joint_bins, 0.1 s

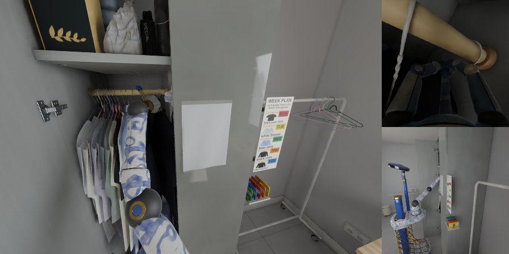R joints 148 -62 51 40 83 47 100, 773 -9 1561, 90 -45 0, -45 -89 2, 5, tips 0 -10 147, 9 5 147, -9 5 146. Torso joints 591. Base. Head -24 19. Camera 25 114 1659, 86 -38 -32, -41 -91 0

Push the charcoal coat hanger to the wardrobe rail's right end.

128 128 128 128 128 128 128 11 128 128 128 128 128 128 128 128 128 128 128 128 128 128 128
